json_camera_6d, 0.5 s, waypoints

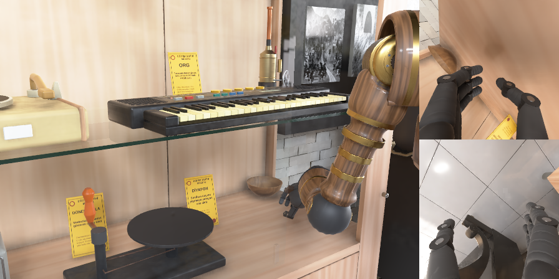R 944 411 1347, 0 97 23, -98 -5 19, 126, tips 0 -75 145, 23 74 147, 0 74 147, -23 74 147. L 283 251 1418, -26 56 79, -23 76 -61, 24, tips 0 22 145, 23 -21 146, 0 -20 147, -23 -20 147. Camera 1182, 0 -97 -23
{"right": {"position": [0.944, 0.411, 1.347], "rotation": [-0.198, 0.227, -0.953, -0.980, -0.045, 0.193], "gripper": 0.126, "thumb": [0.000, -0.075, 0.145], "index": [0.023, 0.074, 0.147], "middle": [0.000, 0.074, 0.147], "ring": [-0.023, 0.074, 0.147]}, "left": {"position": [0.283, 0.251, 1.418], "rotation": [0.938, 0.340, 0.069, -0.229, 0.755, -0.614], "gripper": 0.024, "thumb": [0.000, 0.022, 0.145], "index": [0.023, -0.021, 0.146], "middle": [0.000, -0.020, 0.147], "ring": [-0.023, -0.020, 0.147]}}

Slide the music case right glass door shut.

{"right": {"position": [0.944, 0.411, 1.347], "rotation": [-0.198, 0.228, -0.953, -0.980, -0.046, 0.193], "gripper": 0.126, "thumb": [0.000, -0.075, 0.145], "index": [0.023, 0.074, 0.147], "middle": [0.000, 0.074, 0.147], "ring": [-0.023, 0.074, 0.147]}, "left": {"position": [0.292, 0.304, 1.238], "rotation": [0.794, 0.598, -0.106, -0.482, 0.514, -0.710], "gripper": 0.024, "thumb": [0.000, 0.022, 0.145], "index": [0.023, -0.021, 0.146], "middle": [0.000, -0.020, 0.147], "ring": [-0.023, -0.021, 0.147]}}
